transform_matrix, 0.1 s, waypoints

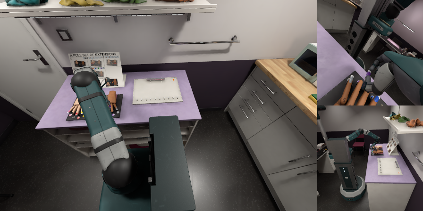R 247 -449 95, -17 2 -98, -24 97 6, 9, tips 18 29 106, 18 62 108, 7 44 69. Base. Head -94 52. Camera -65 97 781, -4 -62 -78, -100 7 0
matrix: -0.955 -0.239 -0.175 0.247 -0.246 0.969 0.020 -0.449 0.165 0.062 -0.984 0.095; gripper: 0.009; thumb: 0.018 0.029 0.106; index: 0.018 0.062 0.108; middle: 0.007 0.044 0.069
base: 0.000 0.000 0.000
head: -1.637 0.901

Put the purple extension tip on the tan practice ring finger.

matrix: -0.955 -0.236 -0.180 0.246 -0.243 0.970 0.018 -0.448 0.170 0.061 -0.984 0.083; gripper: 0.007; thumb: 0.017 0.030 0.106; index: 0.018 0.060 0.107
head: -1.630 0.901
